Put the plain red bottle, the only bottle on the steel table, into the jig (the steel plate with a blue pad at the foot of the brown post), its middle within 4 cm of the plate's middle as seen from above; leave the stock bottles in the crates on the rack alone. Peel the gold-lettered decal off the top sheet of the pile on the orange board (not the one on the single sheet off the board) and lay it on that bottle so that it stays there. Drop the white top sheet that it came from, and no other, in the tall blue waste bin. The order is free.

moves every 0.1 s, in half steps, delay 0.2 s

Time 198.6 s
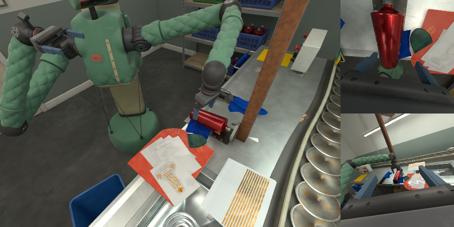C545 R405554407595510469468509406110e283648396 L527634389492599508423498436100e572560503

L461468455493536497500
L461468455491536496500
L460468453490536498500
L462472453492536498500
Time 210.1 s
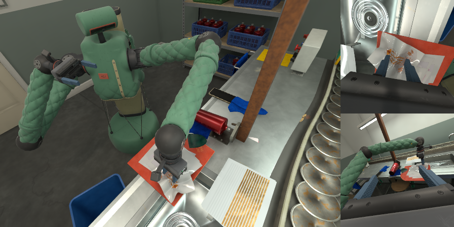C545 R405587407595510469468509406110e283680395 L489650322494600495424499565040e536577443

L501494498503464499500
L500494500503464499500
L500494500503464499500e484502482
L501496498501464498504
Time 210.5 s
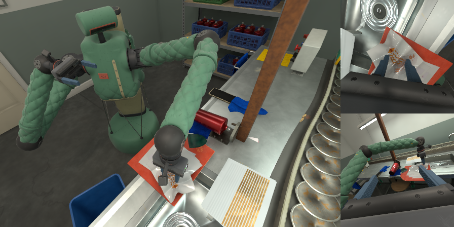C545 R405587407595510469468509406110e283680395 L490650321496600495409498542043e534574442

L503496499501464498500
L501494498502464501500
L500494500502464501500
L500496500503464499503
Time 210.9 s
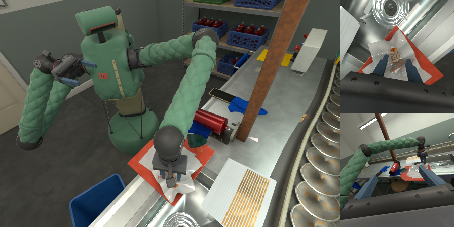C545 R405587407595510469468509406110e283680395 L490649320498600496401499516047e532572442

L500494500503464499500e483504479
L501494498503464499503
L503496499503464499500
L501496498503464499500
